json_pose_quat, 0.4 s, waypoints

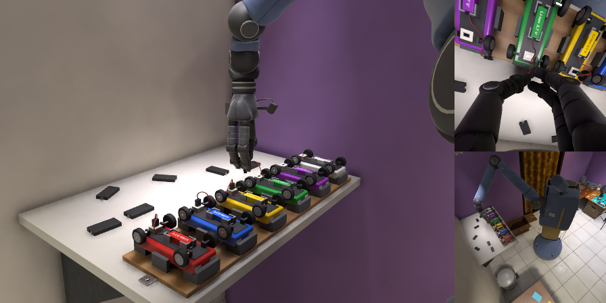R 276 -845 896, -4 11 -99, 43 90 9, 0, tips 0 -10 176, 15 11 179, -15 5 176. Base. Camera 356 109 1231, -4 -95 -31, -100 3 3
{"arm": {"position": [0.276, -0.845, 0.896], "rotation": [0.032, -0.217, -0.974, -0.051], "gripper": 0.000, "thumb": [0.000, -0.010, 0.176], "index": [0.015, 0.011, 0.179], "middle": [-0.015, 0.005, 0.176]}, "base": [0.000, 0.000, 0.000]}

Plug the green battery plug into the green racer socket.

{"arm": {"position": [0.263, -0.839, 0.902], "rotation": [0.049, -0.077, -0.995, -0.047], "thumb": [0.000, -0.005, 0.174], "index": [0.015, 0.003, 0.176]}}
